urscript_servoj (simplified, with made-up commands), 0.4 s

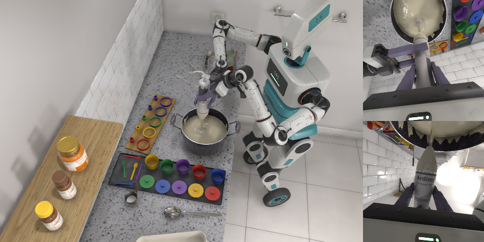R joints 101 36 -99 113 10 -24 91, 567 72 1184, 63 77 -10, -77 64 0, 58. L joints 94 26 -48 91 77 -95 20, 564 60 1236, 52 -42 -74, 64 77 1, 51. Torso joints 364. Base. Camera 924 1051 2320, -16 -61 -77, -97 26 -1
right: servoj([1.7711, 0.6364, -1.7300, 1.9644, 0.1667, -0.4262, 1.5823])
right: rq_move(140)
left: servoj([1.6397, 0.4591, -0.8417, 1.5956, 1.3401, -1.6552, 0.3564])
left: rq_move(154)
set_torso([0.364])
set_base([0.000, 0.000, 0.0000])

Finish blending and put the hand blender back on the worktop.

right: servoj([1.7729, 0.6584, -1.7185, 2.0476, 0.1714, -0.4918, 1.5780])
right: rq_move(159)
left: servoj([1.6346, 0.4793, -0.8245, 1.6774, 1.3607, -1.6836, 0.4206])
left: rq_move(173)
set_base([0.000, 0.000, 0.0004])
